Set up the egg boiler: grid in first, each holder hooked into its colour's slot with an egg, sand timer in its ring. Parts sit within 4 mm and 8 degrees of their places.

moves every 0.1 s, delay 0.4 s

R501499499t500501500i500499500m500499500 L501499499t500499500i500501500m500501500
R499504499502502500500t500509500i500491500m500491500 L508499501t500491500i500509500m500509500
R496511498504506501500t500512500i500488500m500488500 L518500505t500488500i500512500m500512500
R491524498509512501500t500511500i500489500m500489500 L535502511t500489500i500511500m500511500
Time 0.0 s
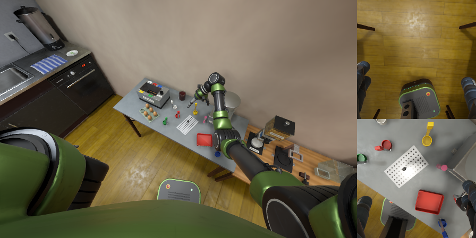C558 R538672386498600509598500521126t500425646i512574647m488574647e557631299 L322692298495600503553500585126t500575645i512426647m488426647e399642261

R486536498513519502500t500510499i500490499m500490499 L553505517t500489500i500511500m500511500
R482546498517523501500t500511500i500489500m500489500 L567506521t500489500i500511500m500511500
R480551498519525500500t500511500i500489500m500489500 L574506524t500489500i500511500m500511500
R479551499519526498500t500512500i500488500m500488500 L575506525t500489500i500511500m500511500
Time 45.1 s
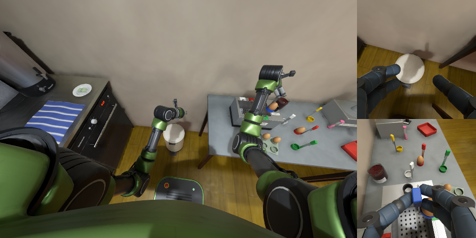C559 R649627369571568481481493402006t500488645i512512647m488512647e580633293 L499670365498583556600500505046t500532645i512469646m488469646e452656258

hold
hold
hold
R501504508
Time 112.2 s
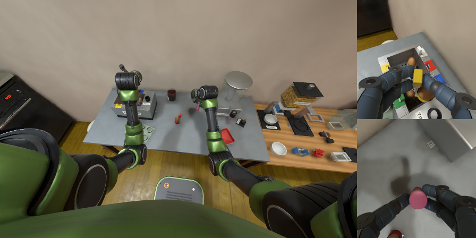C559 R537663381522593528578500438015t500484645i512516646m488516646e551646277 L422625388440569541556499583007t500513645i512490647m488490647e447648288

L478527497500488501500
L489526498500494501500
L497518498
L500508499
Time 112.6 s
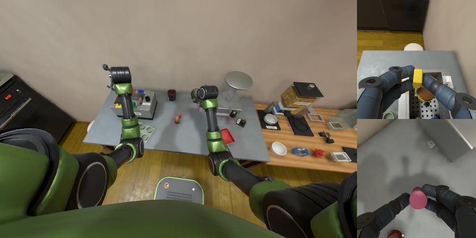C559 R538663381522593528578500438015t500484645i512516646m488516646e551646277 L401626385429569515519498598007t500513645i512490647m488490647e444645295

hold
hold
hold
hold
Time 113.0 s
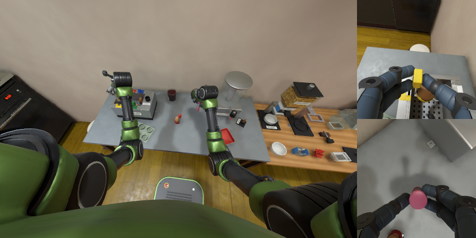C559 R538663381522593528578500438015t500484645i512516646m488516646e551646277 L397634385428568509511499599007t500513645i512490647m488490647e443646292

hold
R501499498
R502499498
hold
R501499499
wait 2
L501505500500499501500
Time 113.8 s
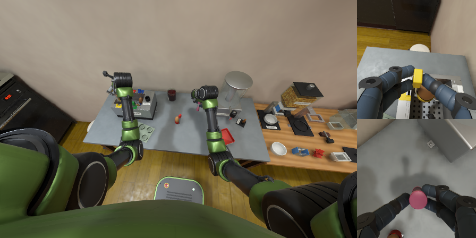C559 R538663381522593528578500438015t500484645i512516646m488516646e551646277 L397635385427568509511499599007t500513645i512490647m488490647e443646292

L502512500500497501500
L502522500
L501529499
L501533496
L500534493
L500531492
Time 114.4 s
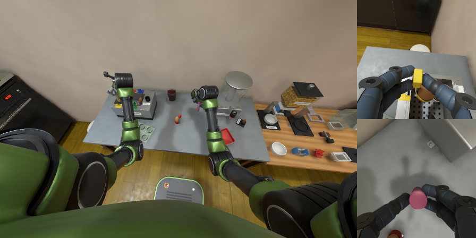C559 R538663381522593528578500438015t500484645i512516646m488516646e551646277 L397637385427568508510499599007t500513645i512490647m488490647e443646291

L500528494
L501523496
L501520498
L501517499
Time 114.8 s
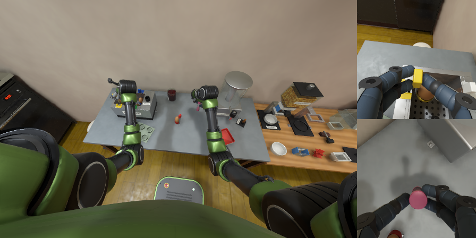C559 R538663381522593528578500438015t500484645i512516646m488516646e551646277 L397648385427568507509499600007t500513645i512490647m488490647e444649286

L501514500
L501508499
L501503499
hold
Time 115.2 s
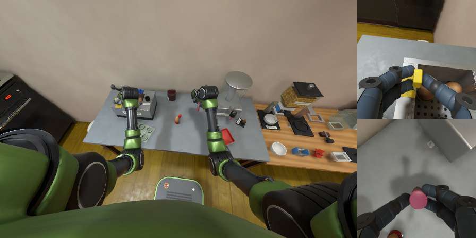C559 R538663381522593528578500438015t500484645i512516646m488516646e551646277 L397657383427568507509499600007t500513645i512490647m488490647e444651281

hold
L499500499
L498500500t500490496i500508497m500508497
Lt500497499i500503499m500503499
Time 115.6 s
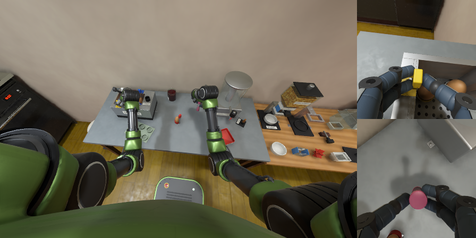C559 R538663381522593528578500438015t500484645i512516646m488516646e551646277 L397661384427568507509499600007t500513645i512490647m488490647e444651280

L499500499t500501500i500499500m500499500
Lt500502500i500498500m500498500
Lt500503500i500496500m500497500
Rt500511496 Lt500504500i500495500m500496500
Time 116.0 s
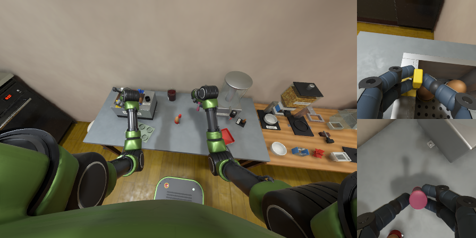C558 R538663381522593528578500438015t500484645i512516646m488516646e551646277 L396661384427568507509499600007t500514645i512490647m488489647e444651280

Lt500507500i500493500m500493500
Lt500504500i500494500
hold
hold
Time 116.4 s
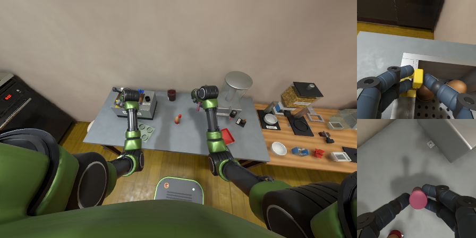C559 R538663381522593528578500438015t500484645i512516646m488516646e551646277 L396662384427568507509499600012t500517645i512487647m488487647e444651280

L501497499
L501488499
L502478499500501501500
L510471497500506501500
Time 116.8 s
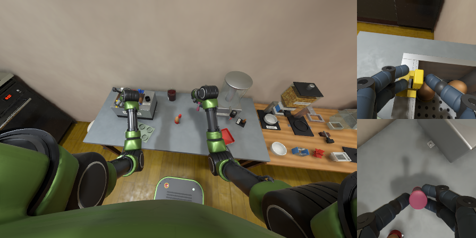C559 R538663381522593528578500438015t500484645i512516646m488516646e551646277 L396662384427568507509499600023t500521645i512481647m488481647e444651280

L520472494500512500500
L535481489500522500500
L547491486500530500500
L556498484500535500500
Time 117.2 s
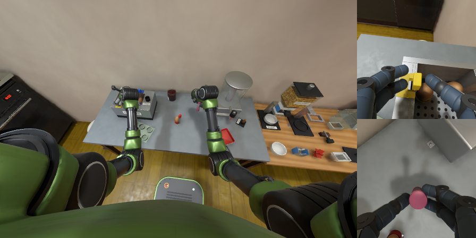C559 R538663381522593528578500438015t500484645i512516646m488516646e551646277 L397657384426567508510499600024t500521645i512480647m488480647e444651281

L559501484500537500500
L560503484500538500500
L560504484500539499500
L561505485499539499500
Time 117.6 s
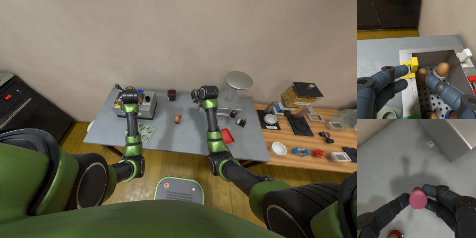C559 R538663381522593528578500438015t500484645i512516646m488516646e551646277 L409651381431567528537499593024t500521645i512480647m488480647e446653274

L561506485499539499500
L560507485500539500500
L559508485500540500500
L559509485500540499500
